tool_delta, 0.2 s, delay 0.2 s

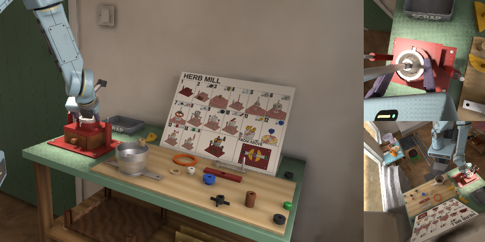R -281 324 996, 6 76 65, 100 0 -10, 64. Base. Camera 429, 2 30 95, 100 -7 0

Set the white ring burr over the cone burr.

R501500498500500500508 B500500500
